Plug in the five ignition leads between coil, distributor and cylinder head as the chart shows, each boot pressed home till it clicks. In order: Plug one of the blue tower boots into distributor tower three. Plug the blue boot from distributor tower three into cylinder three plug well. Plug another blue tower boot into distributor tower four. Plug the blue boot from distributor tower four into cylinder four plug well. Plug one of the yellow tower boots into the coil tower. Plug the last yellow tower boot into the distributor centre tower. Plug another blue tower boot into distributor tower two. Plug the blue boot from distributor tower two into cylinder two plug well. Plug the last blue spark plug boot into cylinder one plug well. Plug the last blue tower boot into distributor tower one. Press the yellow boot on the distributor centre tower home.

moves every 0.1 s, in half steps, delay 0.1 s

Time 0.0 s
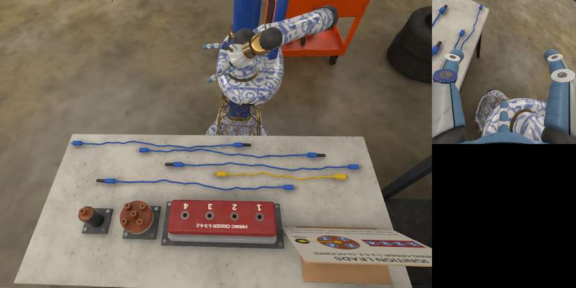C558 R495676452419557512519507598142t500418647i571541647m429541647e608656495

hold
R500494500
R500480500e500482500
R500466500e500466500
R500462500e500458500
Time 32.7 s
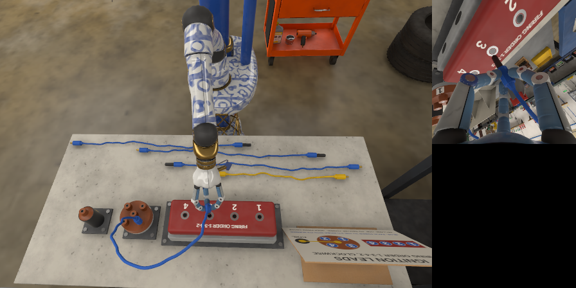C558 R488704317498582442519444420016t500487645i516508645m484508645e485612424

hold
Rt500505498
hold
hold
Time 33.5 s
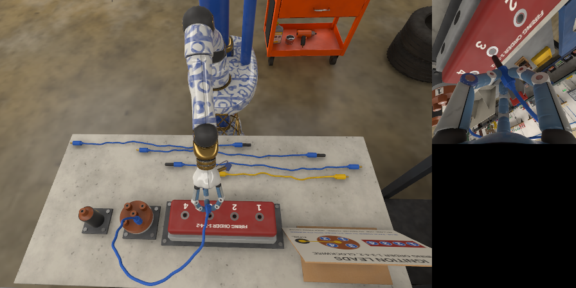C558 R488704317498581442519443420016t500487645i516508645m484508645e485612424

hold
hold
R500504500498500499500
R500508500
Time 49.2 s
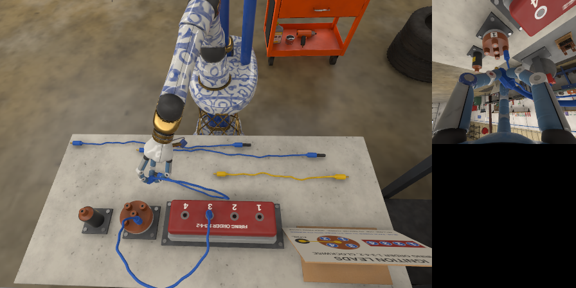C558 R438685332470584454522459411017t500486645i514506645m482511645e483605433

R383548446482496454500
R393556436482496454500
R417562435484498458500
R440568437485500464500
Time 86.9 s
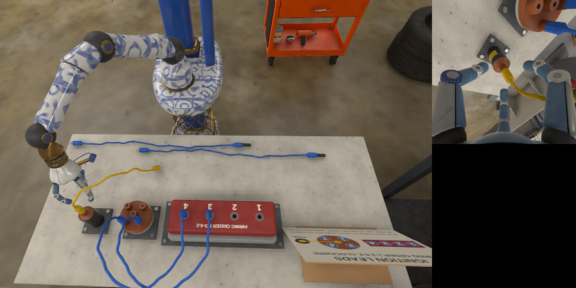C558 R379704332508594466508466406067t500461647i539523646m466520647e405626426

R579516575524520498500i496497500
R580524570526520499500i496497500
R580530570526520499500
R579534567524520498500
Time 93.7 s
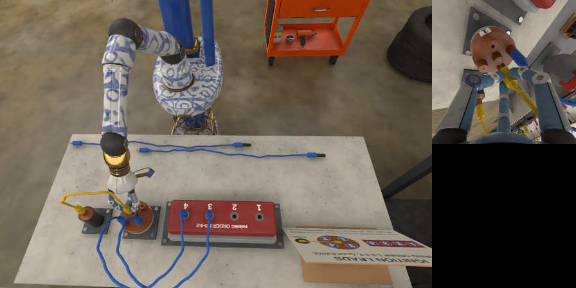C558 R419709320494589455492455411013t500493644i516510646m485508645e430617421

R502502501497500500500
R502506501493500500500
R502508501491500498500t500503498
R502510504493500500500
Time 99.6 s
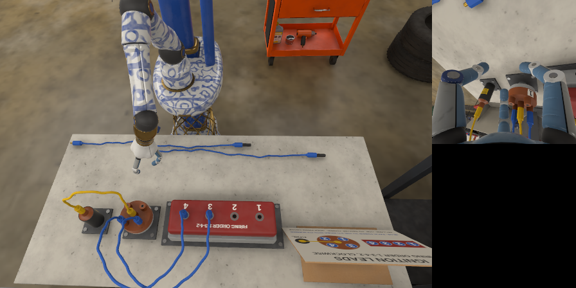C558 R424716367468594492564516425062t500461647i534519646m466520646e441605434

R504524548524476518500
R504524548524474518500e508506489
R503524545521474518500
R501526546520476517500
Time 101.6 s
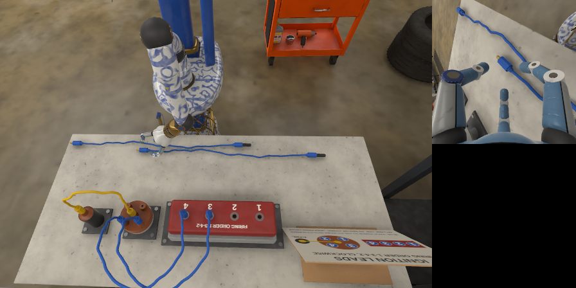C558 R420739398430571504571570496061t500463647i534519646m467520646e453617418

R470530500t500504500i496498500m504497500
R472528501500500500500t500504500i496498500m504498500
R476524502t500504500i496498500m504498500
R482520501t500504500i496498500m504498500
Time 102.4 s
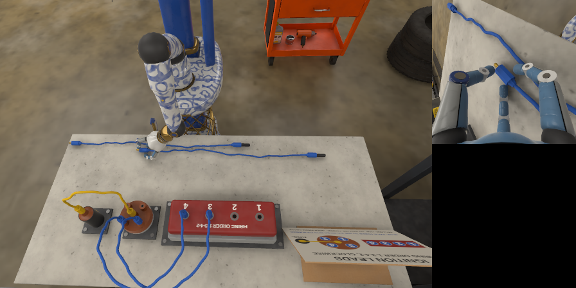C558 R412748398430571504571570496037t500474646i525511646m477513646e451624412

R497510500t500504501i496501501m504499501
Rt500505500i495502501m504500501
Rt500506500i495502501m504500501
Rt500500499i494502501m505500501
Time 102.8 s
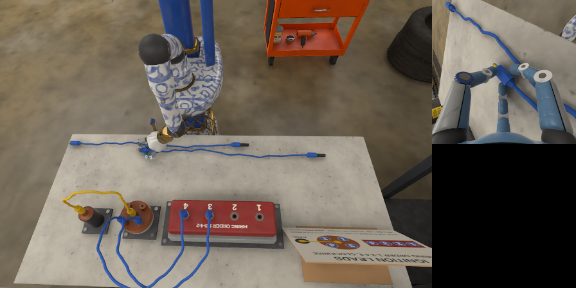C558 R412749398430571505571570496027t500479647i521507646m481508646e451624412

R498506499t500500499i494502500m505499500
Ri493502500m500502500
R498504499t500504499i495503499m504500499
R498496499t500508498i491501497m508498497
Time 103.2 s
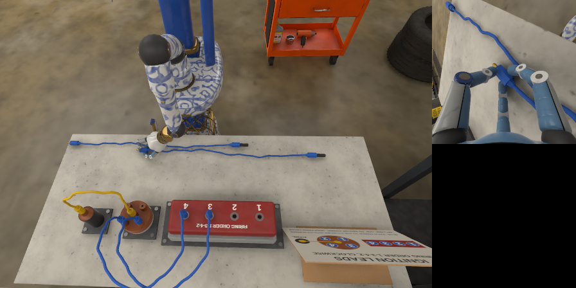C558 R412749398430571504571571496024t500478647i518505647m483507647e451624412

R498486499t500510497i488499495m512496495
R500472500
R500460500t500503499i492498497m509497497
R499460502
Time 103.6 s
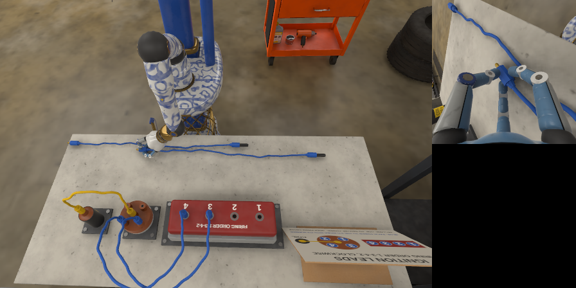C558 R411745398430571504571570496019t500484645i517507647m484507647e451620415

R500466500
R500480500m509497496
hold
hold
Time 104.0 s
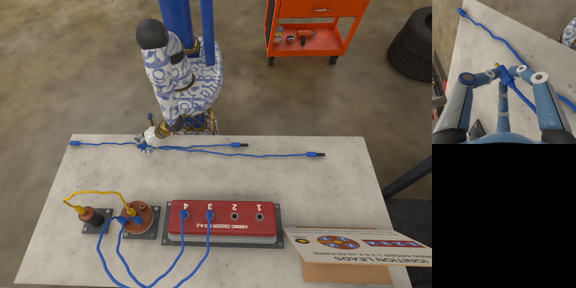C558 R411739398430571504571570496019t500484645i518507647m484507647e450616419

R500500500i491498496
hold
Rt500502499i491497496
hold
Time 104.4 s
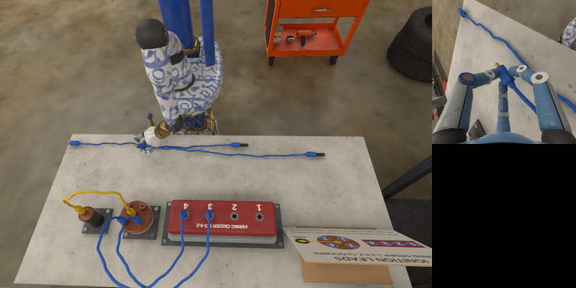C558 R411739398430571504571571496019t500484645i518508647m484507647e450616419

hold
hold
Ri490497496
Rt500503499m509497496
Ri490496496
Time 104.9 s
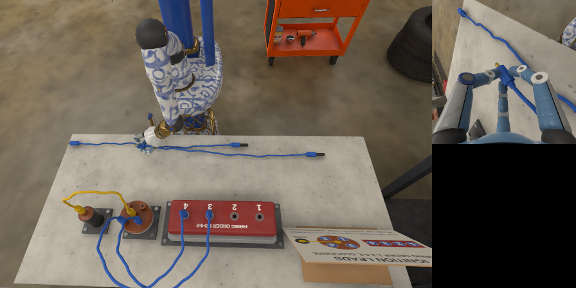C558 R411739398430571504571571496019t500484645i518508647m484507647e450616419

Rm510497496
R500496500500502500500t500504498i488495494m512496494
R500486497495506496500t500508496i482492491m518493491
R499474492490512490500t500509495i481491489m519493490
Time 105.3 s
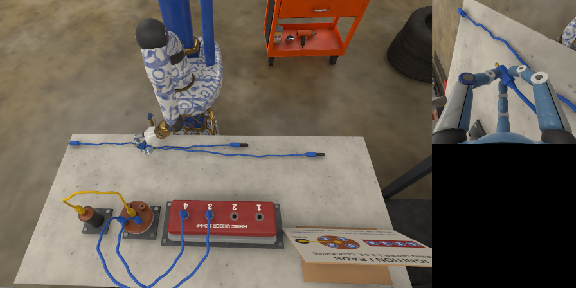C558 R411738398430571505571570495018t500485645i518508647m484507646e450615420

R500464480484518485500i480491489
R500460470482524484500i479493488m520493489
R501460463480526483500t500505498i479494489
R499462459482524481500i479495489
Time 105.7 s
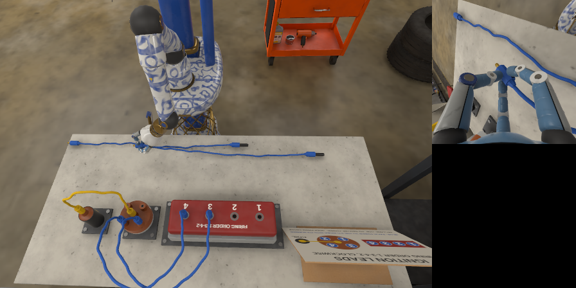C558 R412732395437577505575563479013t500489643i517504645m485506646e447610426

R500466457480524480500
R498468456479526482500t500503499i480497491m519494490
R499470454479526482500t500501500i484499493m515496492
R499470454480526483500i483499493
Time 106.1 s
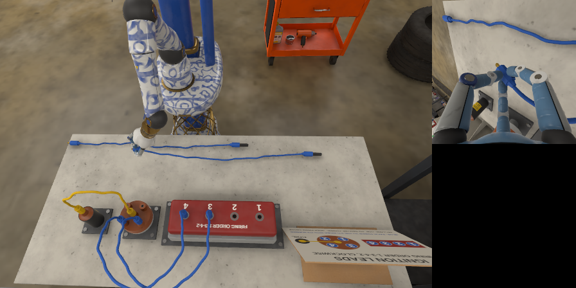C558 R412724384450587503576546454014t500489643i517505646m485506646e441605433

R498472453480526483500
R499474452480524480500m516496492
R499474452480524480500
R498474453479524482500t501500500i482499492
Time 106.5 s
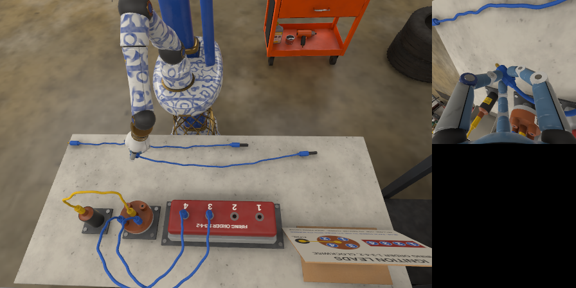C558 R412718374463593499571528435014t500489643i517505646m485506646e438604435

R499476454480526483500
R501478453479526482500i481498491m517496491
R499480452479524482500i482499492m517496492
R499478452479524482500i481498491m518496491
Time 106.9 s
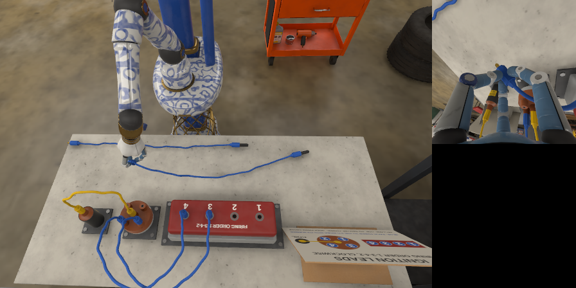C558 R412713364474596491560508420014t500489643i517506646m485506646e434605435

R499478452479526482500t500502500i479497490m520495490
R500480450479526482500t500500501i480498491m518496491
R499482452482524481500
R500482450480524480500t500499500
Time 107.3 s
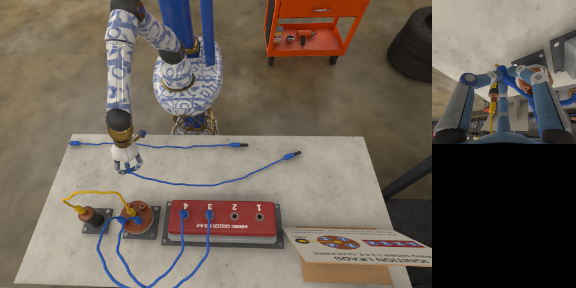C558 R412709353484597480543489411014t500489644i517506646m485506646e431606434

R499484452479524482500i480499491m517496492
R499484452479526482500t500500499i478498489m519495490
R500486450479526482500t500499501i480499491m517496492
R500488450479526482500m518496491
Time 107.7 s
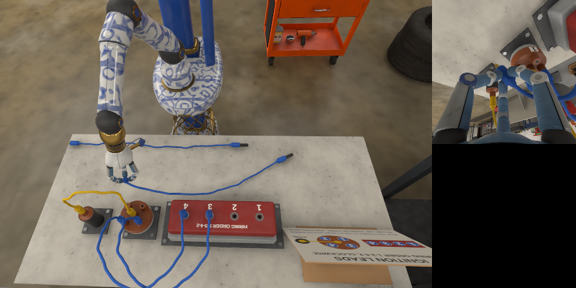C558 R412706342492595469523471407014t500488643i517506646m485506646e429608433

R500492450479524482500t500501500i477498489m520495489
R500496450480524483500t500503498i475497487m522494488
R499504454482522484500t500504498m523493487
R499508462482518487500i476498488m521494489
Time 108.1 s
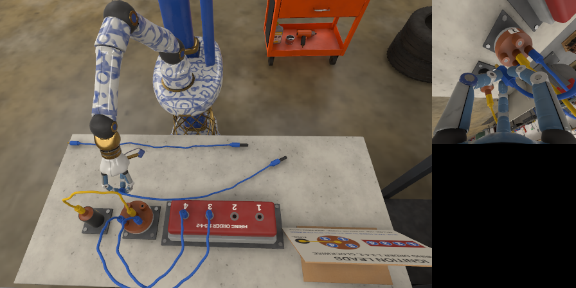C558 R413704331497590457502457410014t500489643i517506646m485506646e426611430

R500516477487514490500t500502499
R500518487492508494500
R501516496t500499501i478500490m519496491
R500510500t500497501i482500492m516497492
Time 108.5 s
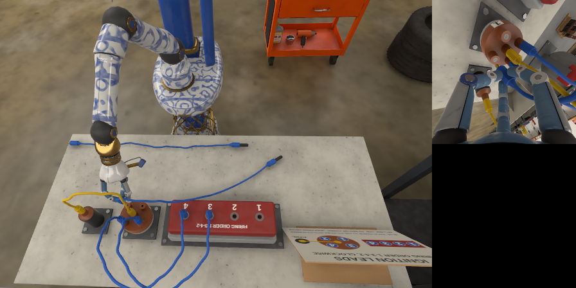C558 R413707326499587450492450414014t500489643i517506646m485506646e425613428

hold
R500500500i480499491m518496491
Rt500503499i489497495m511496495
Rt500502499i491498496m509497496
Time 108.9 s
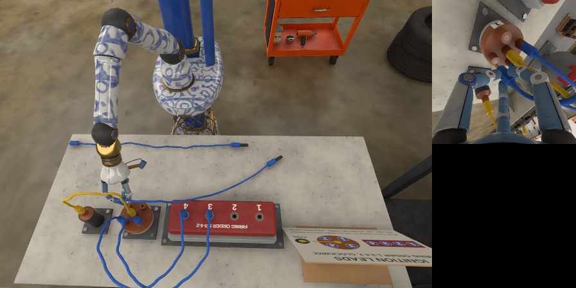C558 R413709326499587450492450414016t500486644i517506646m485506646e425613428

R500500500497502500500
R500504503488500499500t500502499i488499495m511496495
R501508506481500498500t500503499i485498494m513495494
R498510506478500499500t500505498i483497493m515494493
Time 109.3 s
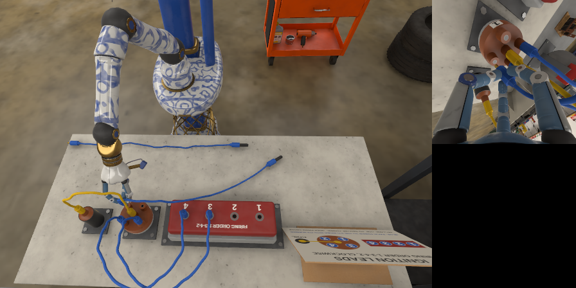C558 R413709326499584445492445417015t500487644i517505646m485506646e423612429

R500510503478500499500t500503498i484498493m514495493
R500506503
R500502503496498499500m515495493
Rt500502499
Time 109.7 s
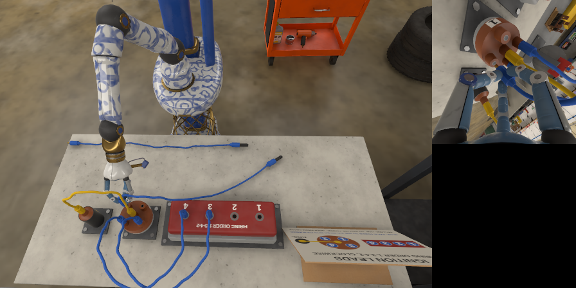C558 R413711327499577436491436423014t500488643i517504646m485506646e420612431

hold
hold
R500500500500500497500i484499493
R500500500499500494500
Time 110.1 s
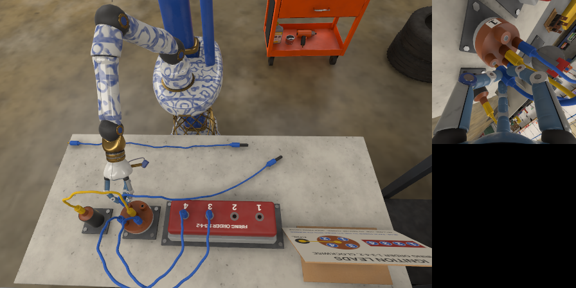C558 R413711327500577436492436424014t500488643i517504646m485506646e419613432

R500504500498500496500
R499510502t500502500
R500514500
R500514500i483499493
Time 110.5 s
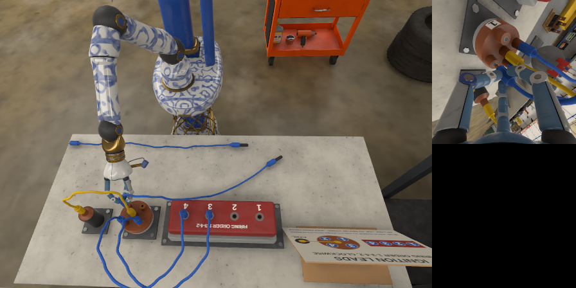C558 R413712327502576435490436424014t500488643i517504646m485506646e417614431

R500510500
hold
R500504500t500503498i481498491m518494491
Rt500504498i480497490m519493490
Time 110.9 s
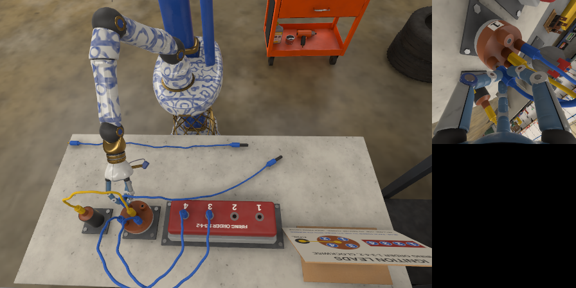C558 R413714327502576435490435424014t500489643i516505646m485506646e416614431

Rt500506497i476495487m523491487
R500506500t500514492i467489478m532486477
R500512500t500516490i465487474m535484473
R500518500i464487473
R500522497
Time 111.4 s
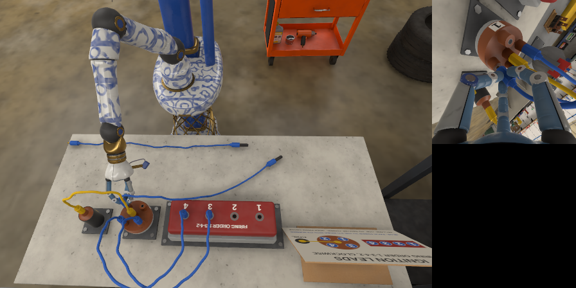C558 R413715327502576435490435424011t500491642i516505646m486506646e416615430

R500524497t500513492m535484472
R500528497i464487473
R500526497t500512493m534484474
Rt500514491i467484475m533482475
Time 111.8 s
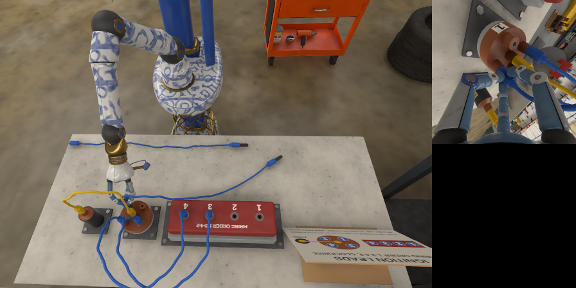C558 R413717327501575434490435425011t500493641i516506646m486507645e415616429

R500512497
R500502497
R500498497
R501496498
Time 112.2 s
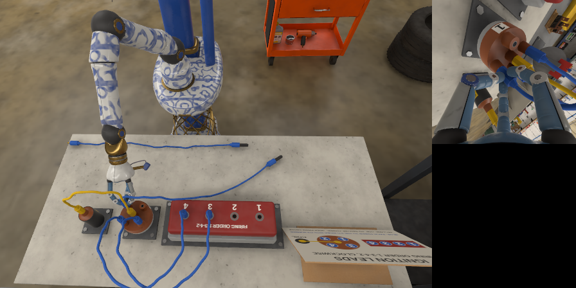C558 R412717327502576435490435424011t500493641i516505646m486506646e415616430

R501496498
R501496498
hold
Rt500516490i466487476m532485475
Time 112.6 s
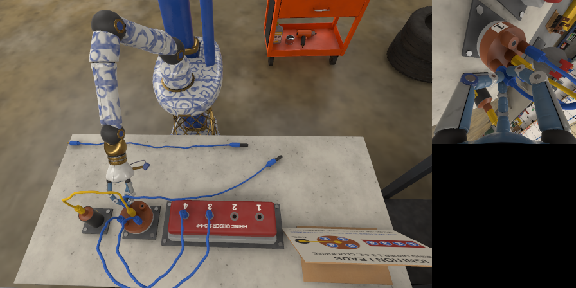C558 R412716327502576436490436424011t500492642i516504646m486505646e416615430

Rt500514491i471488480m529487480
R500498500t500506496i487495493m513494493
R500498500500500500500t500499500i501500500m500500501
Rt500499500i501501500m499501500
Rt500498500i501501500m499501500
R501496506t500498500i501501500m499501499
R500492513t500495500i503503499m497503499
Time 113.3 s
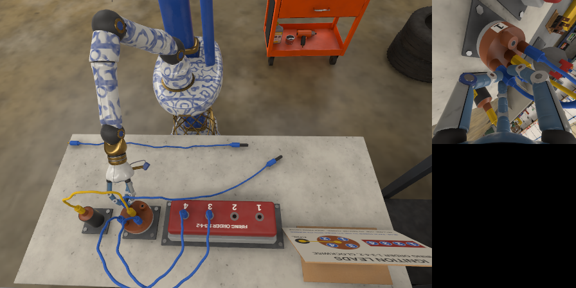C558 R413716327502576436490436424016t500489642i519504646m483506647e416615430

R504482528t500486503i507508500m490508500
R507476543503502500500t500480504i511511501m486510501
R523474562512506494500t500480504i512511501m486510501
R541474576521510488500t500486502i509508500
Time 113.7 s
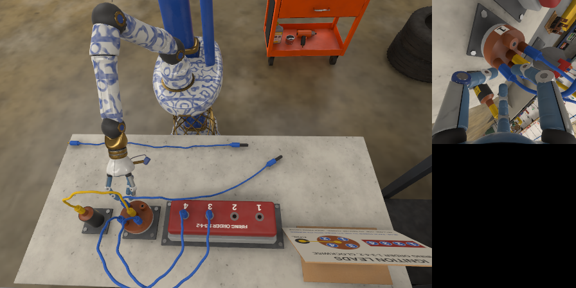C558 R414712334501577437489437423044t500472645i527513646m472514647e419609437

R558480579526514485500
R569490575529516484500i502502500
R579496567530516483500
R585502559530514483500t500499500
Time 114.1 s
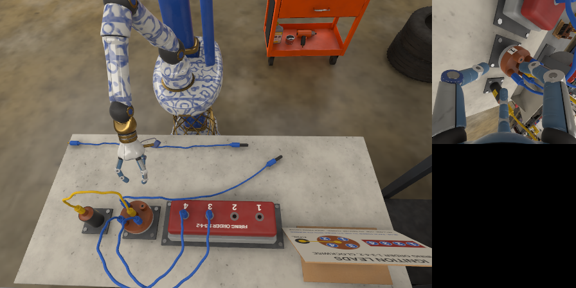C558 R427709351504587451475454415061t500462647i534519646m466519647e432601444

R590506553529514484500e538490506
R592510547529514484500
R595512544529514484500
R597514538529514484500
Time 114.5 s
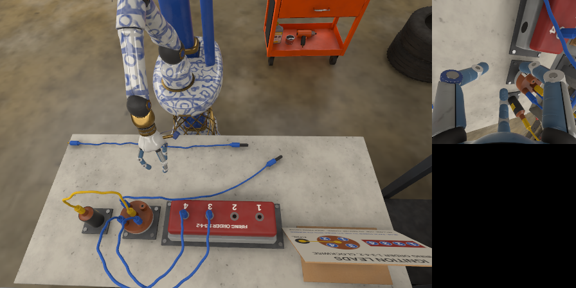C558 R446711362511594469462475411062t500461647i534519647m466519647e439599444

R600518533529516484500
R598518529529516484500
R600520528529514484500
R599520525529514484500
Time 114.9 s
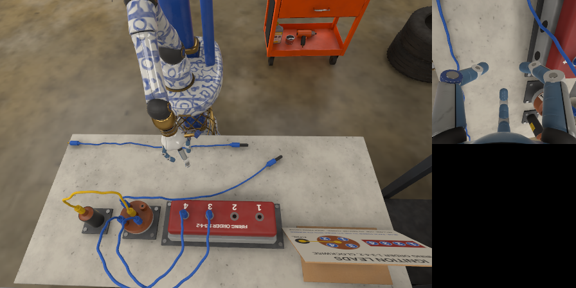C558 R467714370518597487450498413062t500461647i534519647m466519647e444602439

R599522522528514483500
R600524518528514483500
R601524516528514483500
R600526513528514483500
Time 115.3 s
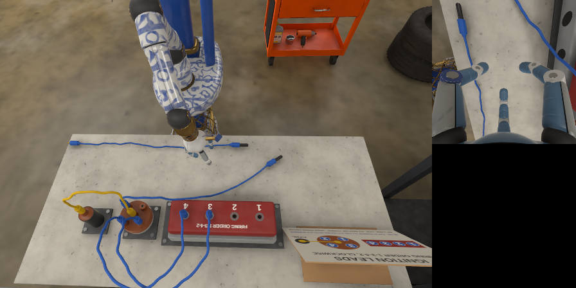C558 R489719374529596505442521421062t500461647i534519647m466519647e449608429

R599526512528514483500
R598528509528514483500
R599530505526516482500
R599530502525516484500
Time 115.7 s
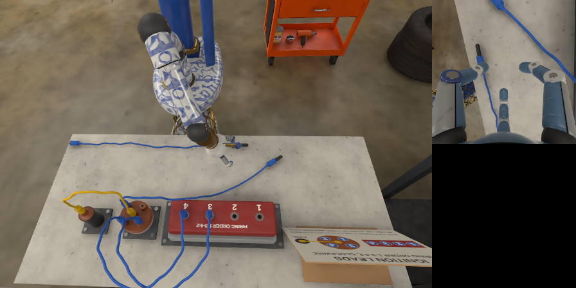C558 R511725377540589521438543434062t500461647i534519647m466519647e455618417

R598532499525516484500
R598534496526514482500
R590534490525514484500
R581534486522514487500
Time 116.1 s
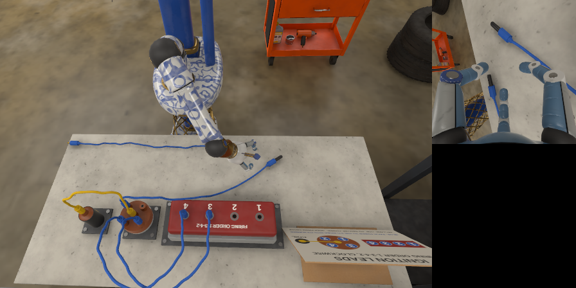C558 R532732377553579532438562451062t500461647i534519647m466519647e462633407

R562530481516512489500
R541524479509508492500
R521514486505504494500
R508506493
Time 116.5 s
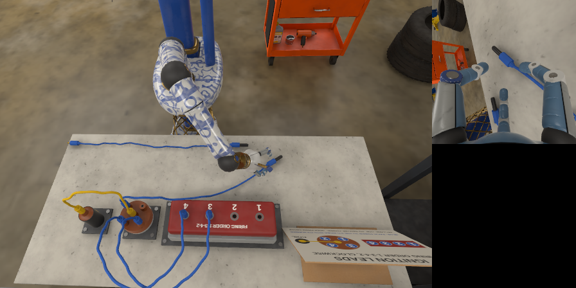C558 R544737374559571537439570463062t500461647i534519647m466519647e466644402

hold
hold
R508510506t500502500i498499500m502499500
R518522513t500505500i496498500m505498500e502516494
